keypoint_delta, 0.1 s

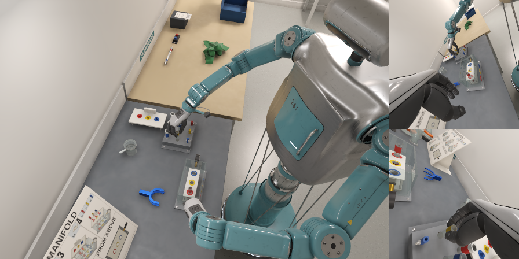R -19 981 776, 0 100 0, -87 0 -48, 8, tips 15 35 124, 24 58 126, 6 58 125. L 52 855 319, 0 100 0, 41 0 -91, 28, tips 15 -25 125, 21 -68 125, 4 -69 125. Base. Camera 1066, 5 77 63, 100 -6 0

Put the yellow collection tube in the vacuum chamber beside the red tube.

R500495500493500496507500504t501508498i499496499m500498499 L500500500t500500500i500500500m500500501 B500500500
